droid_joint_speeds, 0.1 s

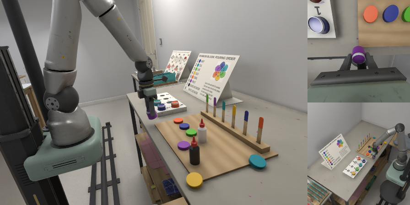R joints 23 15 35 136 -19 33 23, 380 49 75, 1 -2 -100, 6 -100 2, 43. Torso joints 492. Base. Camera 208 -686 383, 24 91 -33, 95 -29 -11

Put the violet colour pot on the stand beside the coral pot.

[-0.40, 0.40, 0.00, -0.73, 0.00, 0.66, 0.29, 0.73, 0.000, 0.000, 0.000, 0.00]
